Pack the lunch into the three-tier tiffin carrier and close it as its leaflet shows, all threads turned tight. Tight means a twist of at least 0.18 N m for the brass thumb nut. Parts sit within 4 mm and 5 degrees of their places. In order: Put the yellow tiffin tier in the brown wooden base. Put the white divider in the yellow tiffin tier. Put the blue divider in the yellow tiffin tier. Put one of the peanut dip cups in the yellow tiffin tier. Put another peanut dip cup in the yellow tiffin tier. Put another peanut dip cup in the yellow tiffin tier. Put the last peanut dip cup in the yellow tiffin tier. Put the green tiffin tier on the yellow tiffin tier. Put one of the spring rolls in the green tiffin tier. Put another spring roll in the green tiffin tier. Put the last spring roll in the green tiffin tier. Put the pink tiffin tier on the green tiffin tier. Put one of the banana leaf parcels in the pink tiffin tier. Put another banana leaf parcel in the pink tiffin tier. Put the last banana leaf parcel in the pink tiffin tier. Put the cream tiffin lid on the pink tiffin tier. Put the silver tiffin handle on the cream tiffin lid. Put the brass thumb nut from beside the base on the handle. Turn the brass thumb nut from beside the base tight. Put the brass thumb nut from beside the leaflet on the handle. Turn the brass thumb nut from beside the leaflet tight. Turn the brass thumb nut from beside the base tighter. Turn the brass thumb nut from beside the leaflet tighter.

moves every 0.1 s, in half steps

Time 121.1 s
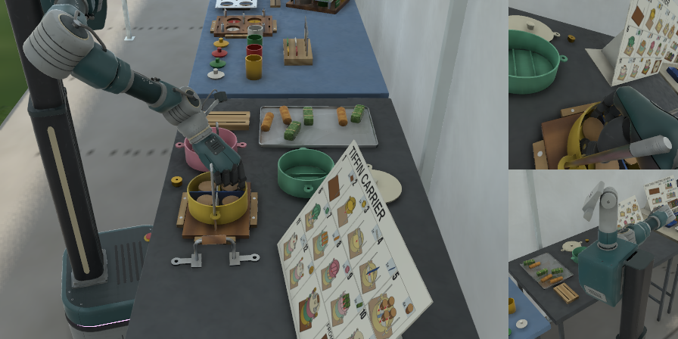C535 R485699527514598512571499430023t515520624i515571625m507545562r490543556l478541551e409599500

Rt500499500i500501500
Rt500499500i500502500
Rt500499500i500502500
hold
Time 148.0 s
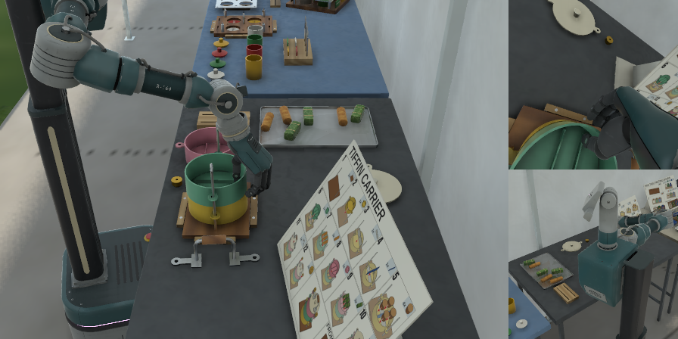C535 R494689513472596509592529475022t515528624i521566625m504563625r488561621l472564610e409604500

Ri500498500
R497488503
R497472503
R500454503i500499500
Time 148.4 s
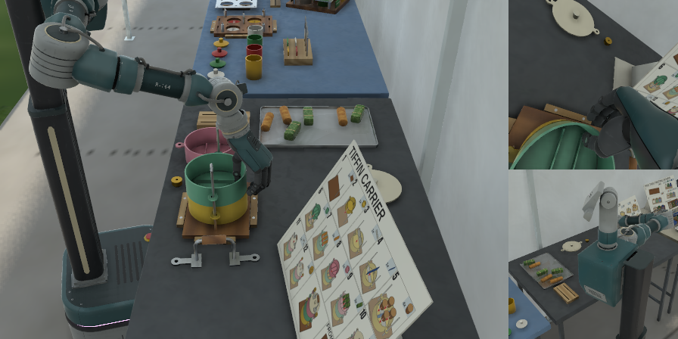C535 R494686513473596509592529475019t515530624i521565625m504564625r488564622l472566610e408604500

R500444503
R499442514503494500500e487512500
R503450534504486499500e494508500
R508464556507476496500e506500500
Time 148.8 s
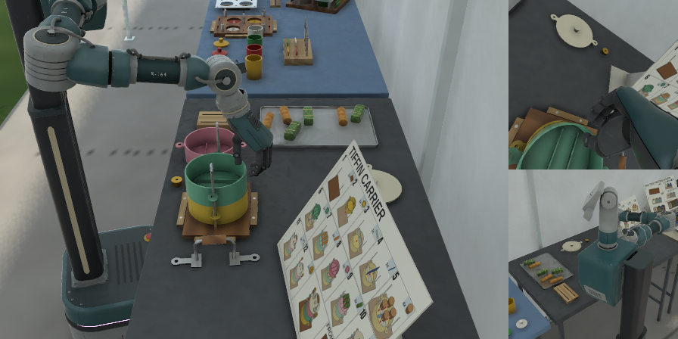C535 R495674517473596509594528480019t515530624i521564625m504564625r488564622l472566610e405606500

R508482572509470498500e517498501
R511492580510466497500
R512498582510464497500
R511500580512464498500
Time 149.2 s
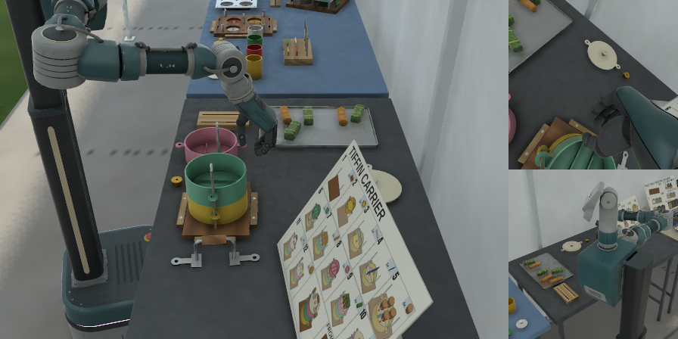C535 R497672533473596508596526505019t515530624i521564625m504564625r488564622l472566610e410605500

R510500583513464497500
R510500583512464495500
R509498582510466497500
R509498579510466497500
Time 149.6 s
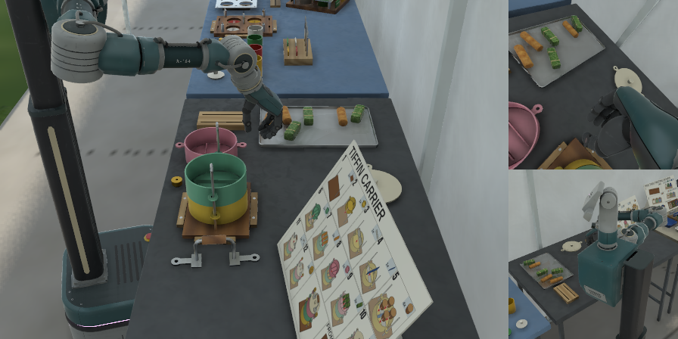C535 R500672550473596509592523533019t515530624i521564625m504564625r488564622l472566610e418603502

R508500574510468497500
R508500562507472496500
R505498546506480498500
R502498527504490499500
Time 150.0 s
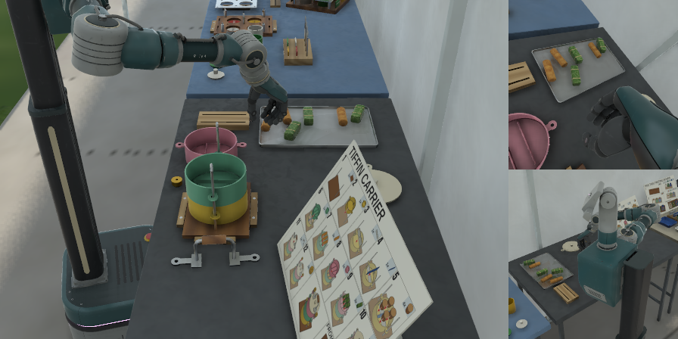C535 R502672563473596508583519552019t515530624i521564625m504564625r488564622l472566610e427601505

R498498513502496499500
hold
hold
hold
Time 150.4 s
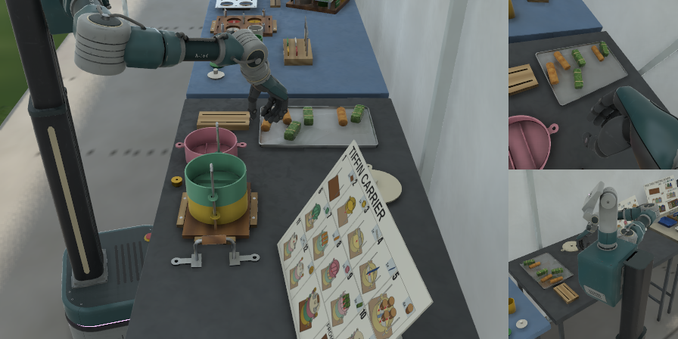C535 R502672564474596509583518554019t515530624i521564625m504564625r488564622l472566610e428601505

Rt500498501i500502501
Rt500490502i499512503m500494496r500496497l501499499
Rt500475502i497527502m501482477r501482484l504488494
Rt500465500i495536499m502480461r502474463l507474477
Rt500467497i495530496m502487457r502481452l506475462
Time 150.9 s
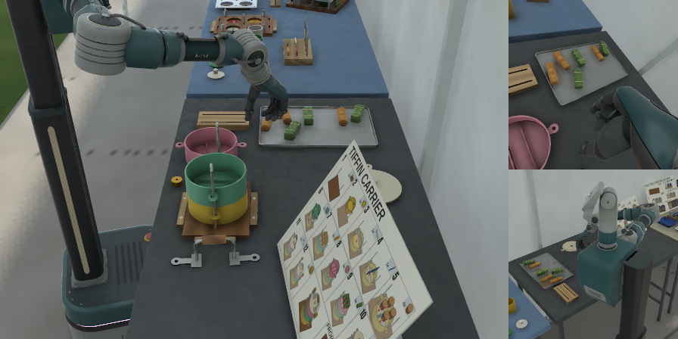C535 R502672564474596509583518554044t515509627i518589628m505546603r489546605l476553602e428601505

Ri498517496m501499474l502486459
Ri499506498m501499489l500498474
Rm500500496r500502494l500501488
Rr500501496l501500496
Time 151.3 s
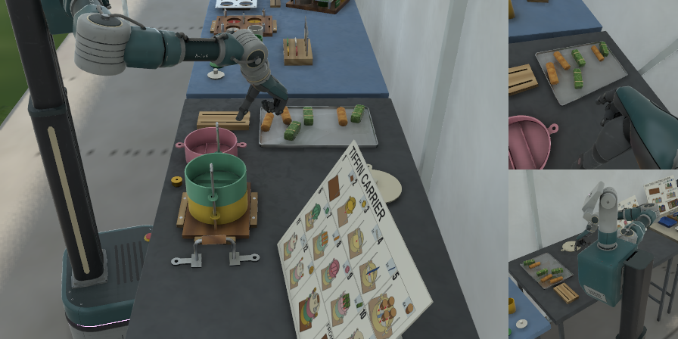C535 R502672564474596509583518553071t515488623i516605624m506543577r490539569l478539562e428601505

hold
hold
hold
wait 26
R499504514502494499500t501503501i500497501
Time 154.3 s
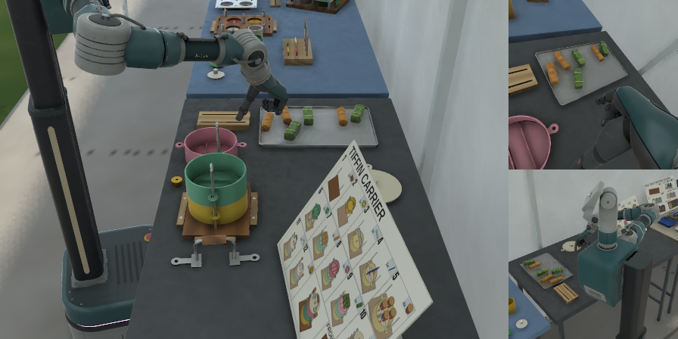C535 R502672564474596509583518554072t515488623i515605624m506543575r490540566l479539560e428601505

R502510527504488499500
R505520546504480499500
R506526560506474498500e549494521
R507530570507470496500
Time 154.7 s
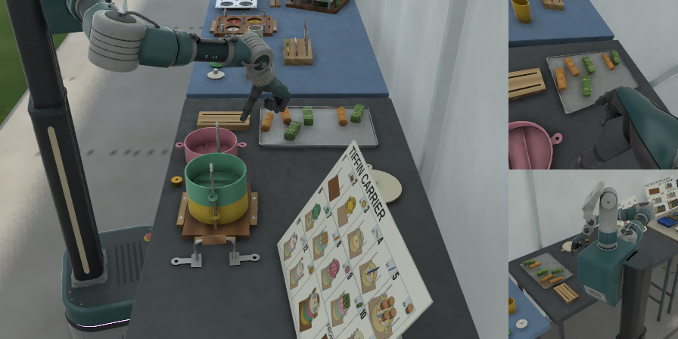C535 R503676573473596508574515565068t515490624i516603625m506543575r490540566l479539560e435600508

R507530576509468495500
R507532576509468495500
R507532576509468495500e565506542
R508532577510468497500e566508549
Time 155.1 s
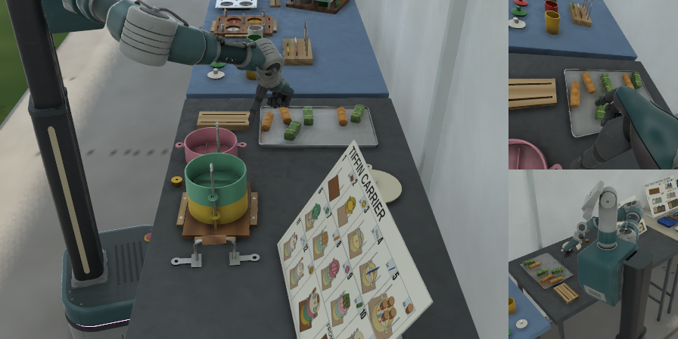C535 R505684589474596508557509582067t515491624i516603625m506543575r490540566l479539560e449601516

R508530577507468496500
R507532576507466496500
R507530576507466496500
R506528571507470496500
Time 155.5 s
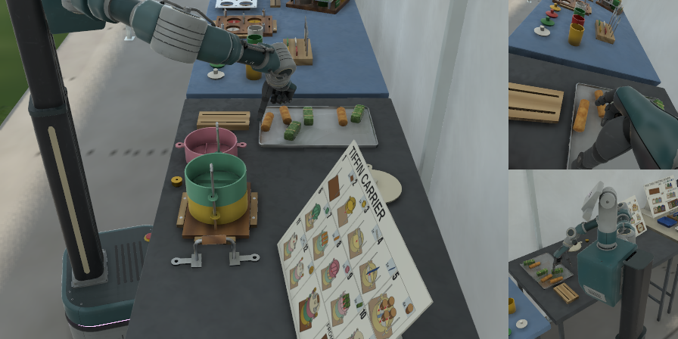C535 R508691605475597507535503594067t515491624i516603625m506543575r490540566l479539560e462607528

R505526564507474496500
R503520547506480498500
R500512531504486499500
R497506515
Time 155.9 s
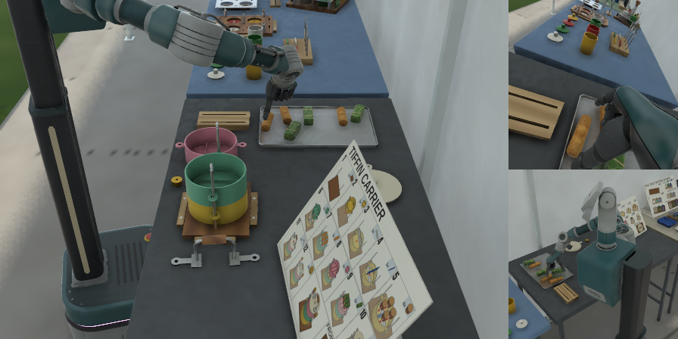C535 R509695616475597507520498598067t515491624i516603625m506543575r490540566l479539560e468613537

hold
R498498501
hold
hold
hold
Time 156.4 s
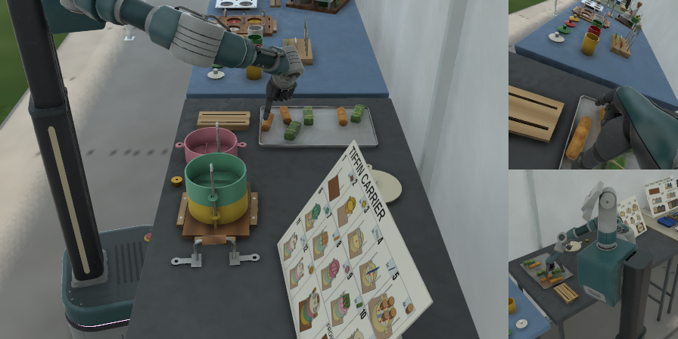C535 R509695616475597507520498598067t515491624i516603625m506543575r490540566l479539560e468613537

R499512498499500498500
R499526496497502497500e502508506
R496536495e505510509
R496538498e503518510
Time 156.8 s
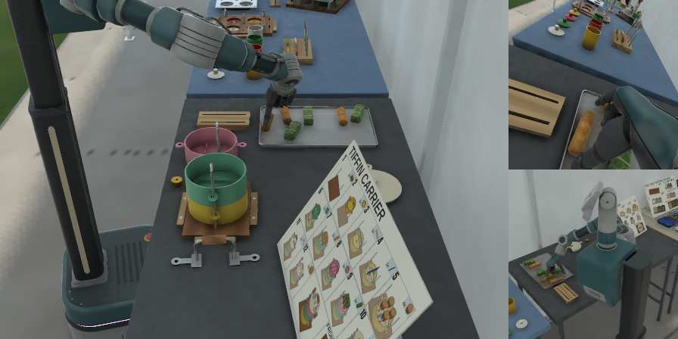C535 R509702615476597506520499598067t515491624i516603625m506543575r490540566l479539560e468614538

R497534500
R496528501
R496516501
hold
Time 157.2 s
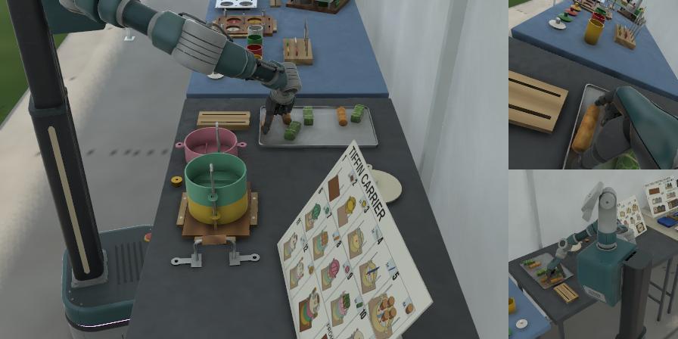C535 R509707615476597506521499598067t515491624i516603625m506543575r490540566l479539560e469618540

R498498501
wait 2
Rt500506501i500492501
hold
Ri500493500
Rt499503500i499495500
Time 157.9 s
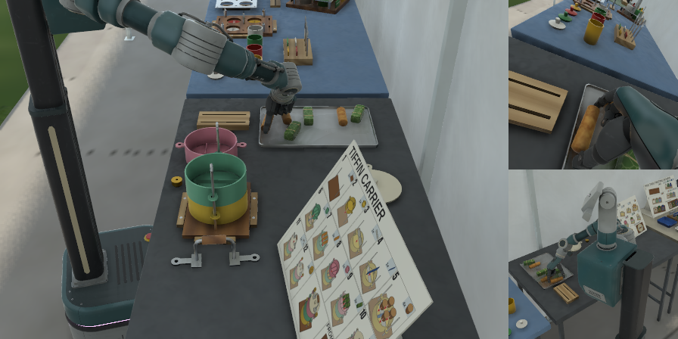C535 R509707615476597506520499598058t515496625i516595625m506543575r490540566l479539560e469618540

Rt499503500i499495500
Ri500494500
Rt501500500i500498500
Rt501505501i501495501m500500498r500501499l500501498
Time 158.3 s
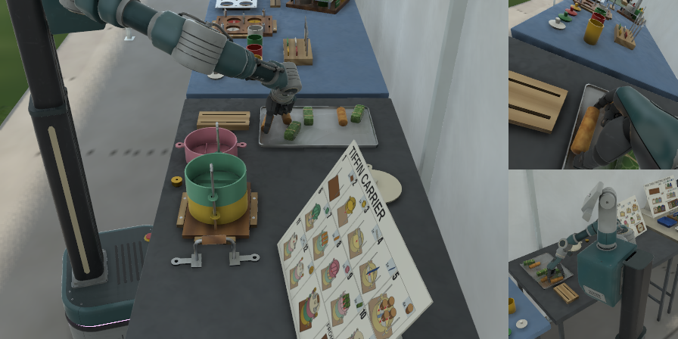C535 R509707615476597506520499598055t515497625i515591625m506543575r490540566l479539560e469618540

Rt501510501i501492501m500500497r500500497l501500497
Rm500500497l501500497
Rt500509501i500491500m500500497r500500497l501500497
Ri500490500m500500497r500500497
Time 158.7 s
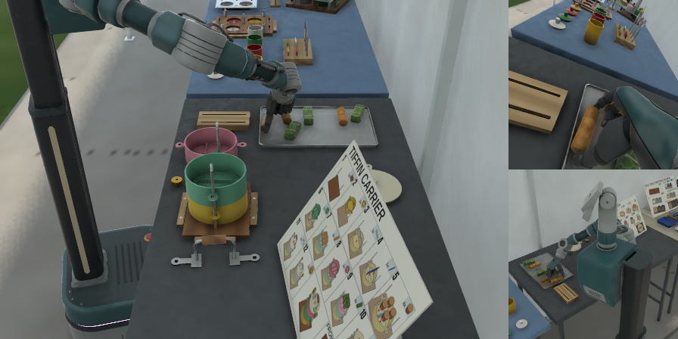C535 R509707615476597506520499598052t515500625i516590626m506544571r490540563l479539557e469618540

Rm500500497r500500497l500500497
Rt500509500m500500497r500500497l500500498
R498492501
R498478501i500491500m500500497r500501497l500501498
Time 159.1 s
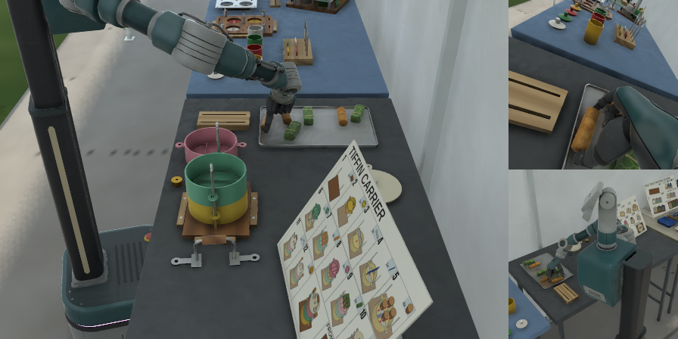C535 R509706615476597506520499598050t515501625i515588625m506544568r490539560l479539554e469618539

R499464498t500509501i500490500m500500497l500501498
R499460493499502498500
R503458476499508498500t500510501m500500497r500501499l500501498
R508456454499516498500
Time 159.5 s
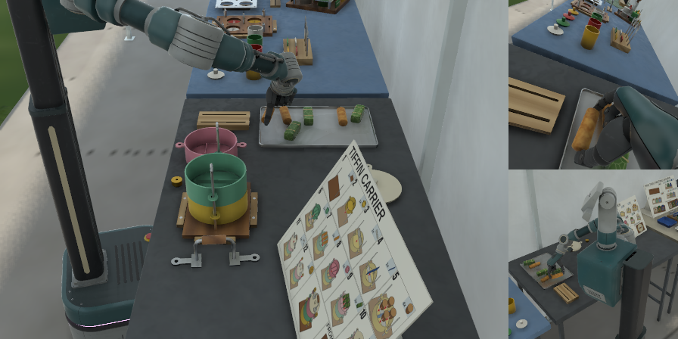C535 R510698613477597506523499597048t515502625i515587625m506544565r490540558l478540552e467613535

R513452432497522497500e464466449
R517448418499526496500i501491500m500501499r500501499l500501500e454464442
R517444412497530497500e448464442
R517446409497530497500e448472447
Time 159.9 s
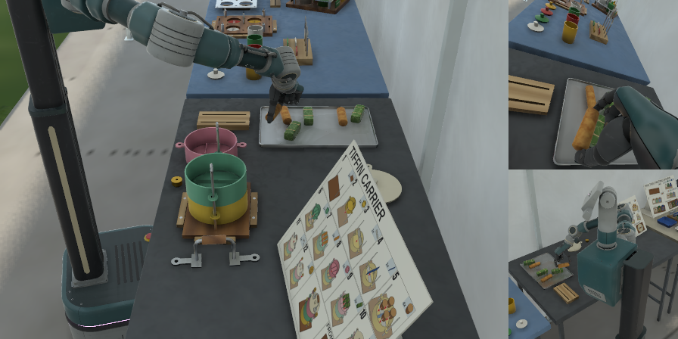C535 R514688596481598509541499591047t515503625i515586625m506544563r490542557l478542551e457606523

R519444411499528498500r499501499e447478453
R519444411499528498500e449482459
R517444412499530498500e446486462
R516444410499530498500e449488465
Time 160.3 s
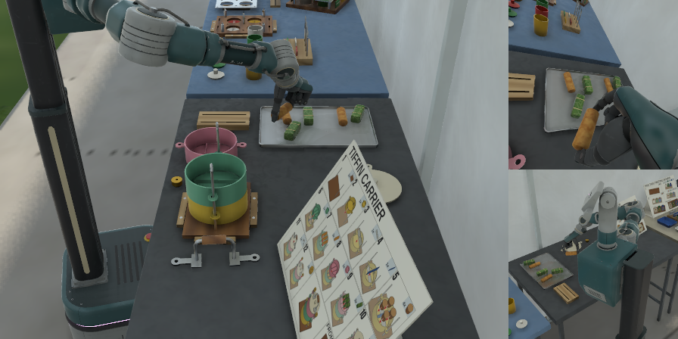C535 R518676576485598513560499580047t515503625i515585626m506545563r490542556l478542551e445601513

R512446409499530498500
R503450408499534498500
R492458410499536498500
R481466413499536498500
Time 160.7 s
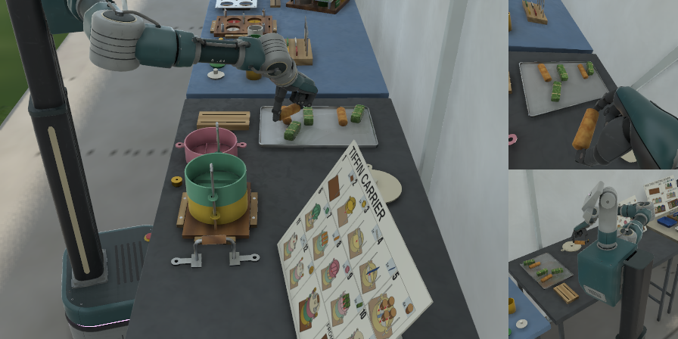C535 R520666556490598516578498563046t515504625i515585626m506545563r490542556l478542551e432600506

R470478421500534500500
R460486431502534499500
R451498442500532500500
R442506450500530500500e417516486
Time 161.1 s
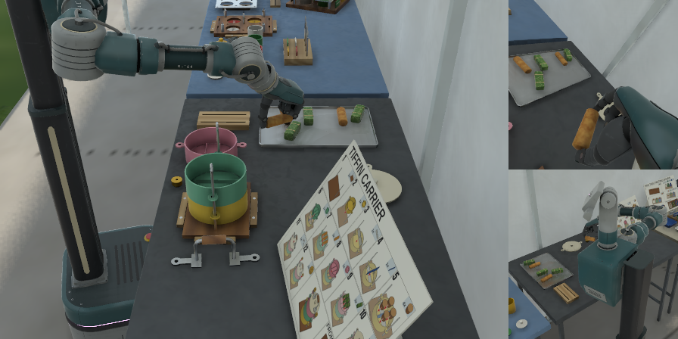C535 R512663540494598519591498541046t515504625i515585626m506545563r490542556l478542551e415602501

R434512456503530500500
R426520463503530500500
R420526468501528502500
R418530475501526502500t502508500i500492500r500501500
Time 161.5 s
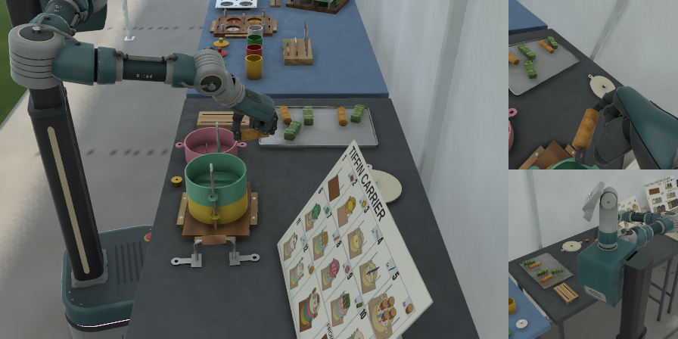C535 R498667532498598521598497520046t515504625i515585626m506545563r490542556l478542551e396604500

R417534479501526502500e413502509
R419534482501524502500e417506513
R430528486504520502500e432498513
R448522489503514500500e452498512
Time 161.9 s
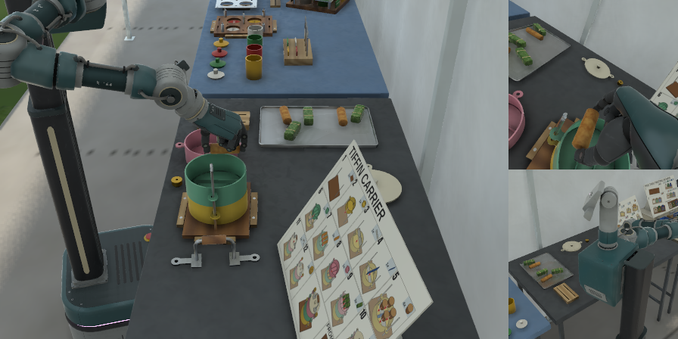C535 R481674527502597523600498503045t516504625i515585626m506545563r490543556l478542551e378604502

R469514495501508502500t499508500
R487506500
hold
hold
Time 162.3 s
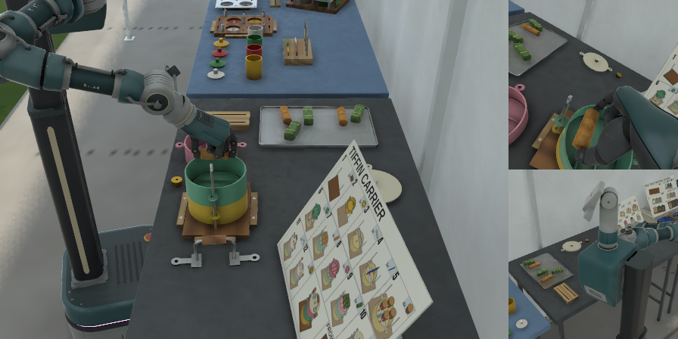C535 R477676526502597524600498499045t515505625i515585626m506545563r490543556l478542551e374604503

hold
hold
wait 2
R503500503t500508500i501491500
hold
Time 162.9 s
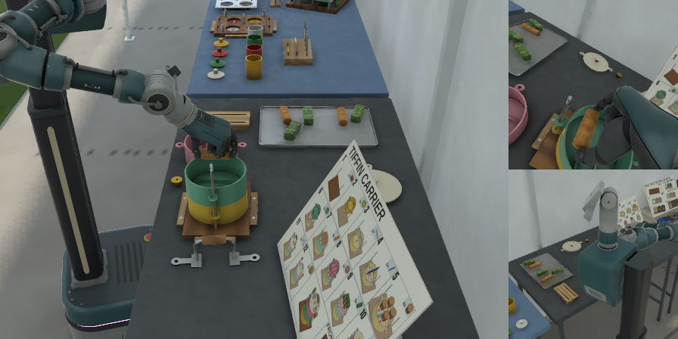C535 R477676526502597524600499499045t515505625i515584626m506545563r490543556l478542551e375604503

hold
hold
R500512503502502499500
R501526502
